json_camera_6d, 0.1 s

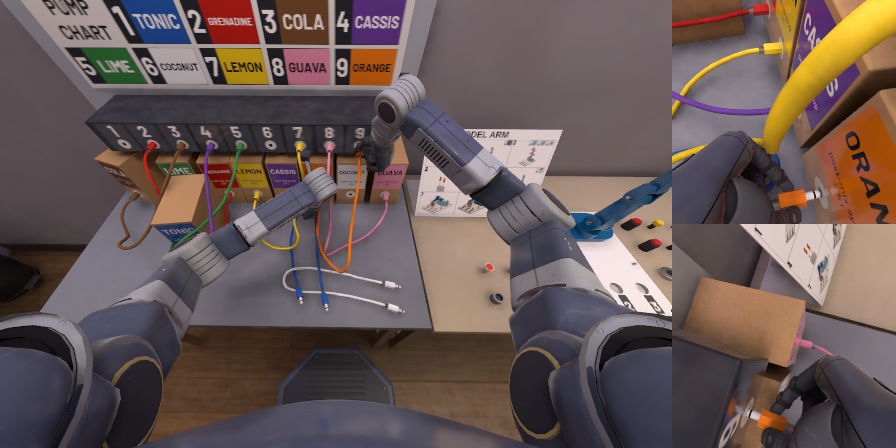R 70 -193 642, -62 -4 78, 70 41 58, 6, tips 20 30 125, 22 57 126, 7 45 63, -10 43 56, -22 42 51. L -63 -75 774, 38 -4 93, 87 -32 -37, 6, tips 14 -31 124, 17 -58 126, 7 -46 62, -10 -44 55, -22 -42 50. Base. Head 0 55. Camera 1449, 0 -57 -82
{"right": {"position": [0.070, -0.193, 0.642], "rotation": [0.344, -0.911, 0.229, 0.703, 0.411, 0.580], "gripper": 0.006, "thumb": [0.020, 0.030, 0.125], "index": [0.022, 0.057, 0.126], "middle": [0.007, 0.045, 0.063], "ring": [-0.010, 0.043, 0.056], "little": [-0.022, 0.042, 0.051]}, "left": {"position": [-0.063, -0.075, 0.774], "rotation": [-0.307, -0.948, 0.086, 0.874, -0.316, -0.370], "gripper": 0.006, "thumb": [0.014, -0.031, 0.124], "index": [0.017, -0.058, 0.126], "middle": [0.007, -0.046, 0.062], "ring": [-0.010, -0.044, 0.055], "little": [-0.022, -0.042, 0.050]}, "base": [0.000, 0.000, 0.000], "head": [0.000, 0.960]}

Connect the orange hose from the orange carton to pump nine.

{"right": {"position": [0.070, -0.194, 0.642], "rotation": [0.366, -0.908, 0.201, 0.703, 0.412, 0.580], "gripper": 0.000, "thumb": [0.023, 0.050, 0.118], "index": [0.020, 0.037, 0.117], "middle": [0.007, 0.045, 0.063], "ring": [-0.010, 0.042, 0.056], "little": [-0.021, 0.042, 0.050]}, "left": {"position": [-0.063, -0.080, 0.777], "rotation": [-0.306, -0.948, 0.087, 0.873, -0.316, -0.371], "gripper": 0.000, "thumb": [0.016, -0.048, 0.120], "index": [0.019, -0.041, 0.119], "middle": [0.007, -0.046, 0.062], "ring": [-0.011, -0.044, 0.055], "little": [-0.022, -0.042, 0.050]}, "base": [0.000, 0.000, 0.000], "head": [0.001, 0.958]}
